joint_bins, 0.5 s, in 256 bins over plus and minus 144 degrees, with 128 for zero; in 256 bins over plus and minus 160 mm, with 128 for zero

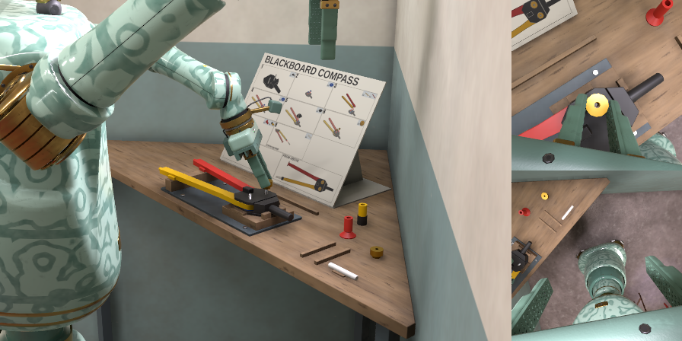R joints 140 17 -105 76 -94 123 -161, 472 -86 444, 0 0 -100, -10 -100 0, 110. L joints 79 71 -92 123 75 -69 63, 460 297 87, 41 -11 -91, -28 -96 -1, 24. Torso joints 328. Base. Camera 169 -1223 662, 17 93 -34, 98 -17 0

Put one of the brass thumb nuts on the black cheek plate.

128 128 128 128 128 128 128 255 127 128 128 127 126 129 128 39 128 128 128 128
